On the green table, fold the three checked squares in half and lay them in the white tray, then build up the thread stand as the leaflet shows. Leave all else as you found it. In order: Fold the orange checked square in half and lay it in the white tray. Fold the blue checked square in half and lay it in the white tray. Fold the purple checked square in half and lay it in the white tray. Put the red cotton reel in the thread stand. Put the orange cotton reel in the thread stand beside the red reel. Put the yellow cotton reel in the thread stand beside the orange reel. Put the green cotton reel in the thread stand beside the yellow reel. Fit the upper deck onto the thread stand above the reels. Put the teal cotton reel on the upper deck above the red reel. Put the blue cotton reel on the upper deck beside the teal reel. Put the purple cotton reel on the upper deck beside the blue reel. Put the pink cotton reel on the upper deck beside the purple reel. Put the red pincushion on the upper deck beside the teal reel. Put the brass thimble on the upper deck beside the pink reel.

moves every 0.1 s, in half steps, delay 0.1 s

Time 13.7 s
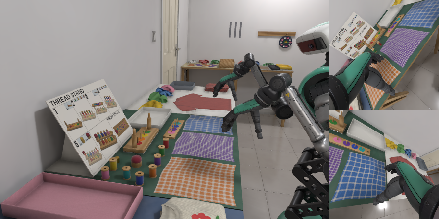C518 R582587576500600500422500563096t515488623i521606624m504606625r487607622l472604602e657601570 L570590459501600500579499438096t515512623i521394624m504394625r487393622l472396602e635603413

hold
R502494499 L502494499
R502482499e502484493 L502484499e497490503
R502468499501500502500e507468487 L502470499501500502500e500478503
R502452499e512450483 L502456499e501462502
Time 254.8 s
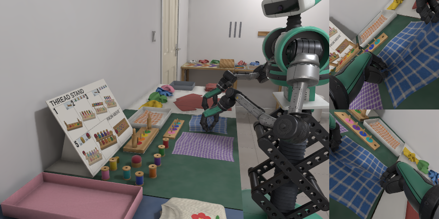C518 R568615605500600496401500510000t516543622i521556625m504556624r487552622l472554609e660570657 L560624554501600503592500462000t516456622i521443625m504441624r488445622l472442610e615589465

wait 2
L498496501
L496490501
L494482502i499508497
L494478502500498500500t500491496
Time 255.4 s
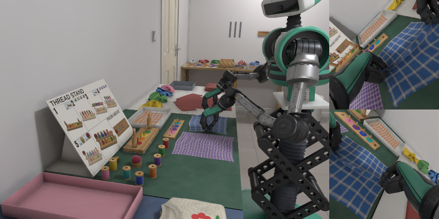C518 R568615605500600496401500511000t516543622i521556625m504556624r487552622l472554609e660570657 L560623554501600503592500462000t516456622i521442625m504441624r488445622l473443610e615589465

L493474503
L493476503
L494478502
L496484501
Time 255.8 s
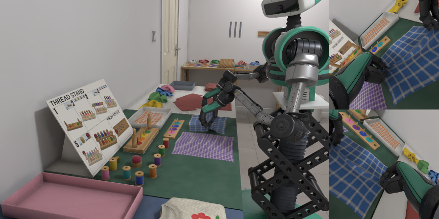C518 R568615605500600496401500511000t516543622i521556625m504556624r487552622l472554609e660570657 L558618555501600503593500463000t516456622i520442625m504441624r488445622l473443610e613589466

hold
L498496501
hold
hold
hold
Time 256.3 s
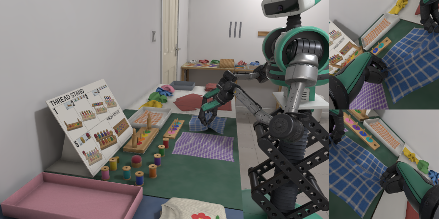C518 R568615605500600496401500511000t516543622i521556625m504556624r487552622l472554609e660570657 L558617555501600503593500463000t516456622i520442625m504441624r488445622l473443610e612589467

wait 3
R500494500 L500494500
R500488500 L498488501
R497480500 L496482501501500502500
R496476501500498503500 L496478501
R493470501 L494472502501500502500
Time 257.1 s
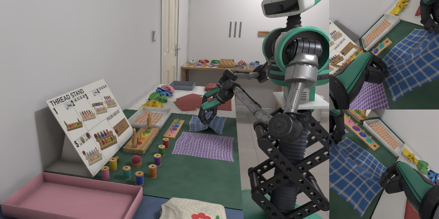C518 R568613605500600496401500510000t516543622i521556625m504556624r487552622l472554609e660570657 L557615555501600503593500463000t516456622i520442625m504441624r488445622l473443610e612589468

R491466502500498503500 L490468503501500502500
R487460503 L487464503500500503500
R485456504501500504500 L483460504501500504500
R483454504501500504500 L481458505501500504500
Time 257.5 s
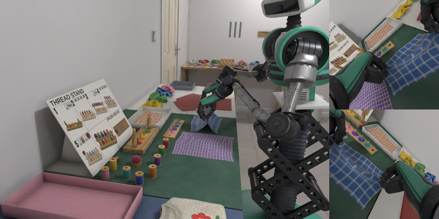C518 R566606605498600496400498509000t516543622i521556625m504556624r487552622l472554609e658569658 L555609555500600504593502463000t516456622i520442625m504441624r488445622l473443610e609589469

R480454504502498506500 L478456505502500506500
R474454503501500507500 L474458506502500506500
R470454504 L468458505502500506500
R467458507499500506500 L465462505502500506500
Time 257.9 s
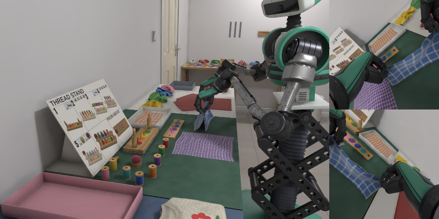C518 R562597606494600497401494509000t516543622i521556625m504556624r487552622l472554609e654569658 L551600556496600505593506463000t516456622i520442625m504441624r488445622l473443610e605588472

R465460508501500507500 L464464506502500506500
R464466506501500507500 L461466506502500506500
R463468505501500507500 L461468506503500507500
R461470506502500509500 L461470506505500509500e475488507
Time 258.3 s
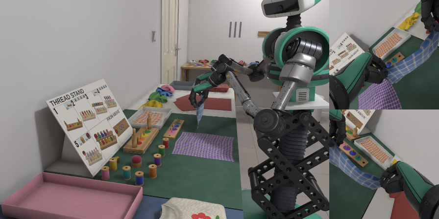C518 R555589607490599497401490509000t516543622i521556625m504556624r487552622l472554609e648569657 L543593558492599507592510463000t516456622i520442625m504441624r488445622l473443610e600587476

R458470506500500510500 L458470506505500509500
R454472507500500510500 L455472505505498509500
R452476508500500510500 L454474507505498509500
R452480508502502512500 L453478505503500510500
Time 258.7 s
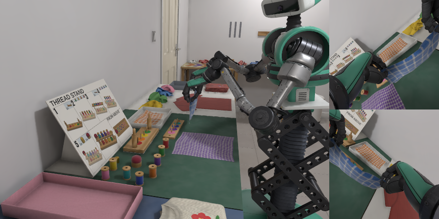C518 R546583608484599498402484509000t516543622i521556625m504556624r487552622l472554609e642569656 L535587559486599510592516464000t516456622i520442625m504441624r488445622l473443610e595585477

R454482507502502512500 L453482505503500510500
R453486505502500512500e474498493 L453486505505500509500
R451492506500500510500e477498493 L451492506505500509500
R452496508500500510500 L452494508503500510500
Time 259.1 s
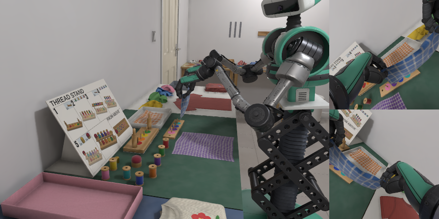C518 R536579610477597499403477509000t516543622i521556625m504556624r487552622l472554609e637570654 L525584560480597512591523464000t516456622i520442625m504441624r488445622l473443610e591583479

R452496508500500510500 L452496508503498510500
R451498506502500512500 L452496508505498509500
R451498506502502512500 L451498506506500511500
R453498505502502512500 L453498505504500512500
